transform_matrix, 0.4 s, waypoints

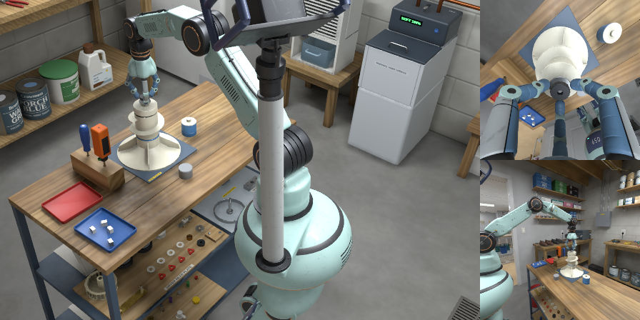R 567 -252 1027, 0 0 -100, -99 -15 0, 38, tips 0 -27 146, 23 14 146, -23 14 147. Base. Camera -331 1098 2045, 29 -72 -63, -92 -40 3
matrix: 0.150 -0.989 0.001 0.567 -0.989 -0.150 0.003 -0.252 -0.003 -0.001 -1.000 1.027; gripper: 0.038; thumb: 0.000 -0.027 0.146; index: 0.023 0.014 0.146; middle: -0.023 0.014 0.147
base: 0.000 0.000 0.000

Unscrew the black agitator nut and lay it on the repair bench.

matrix: -0.231 -0.973 0.002 0.567 -0.973 0.231 0.004 -0.252 -0.004 -0.001 -1.000 1.027; gripper: 0.014; thumb: 0.000 -0.020 0.146; index: 0.018 0.010 0.146; middle: -0.018 0.010 0.147
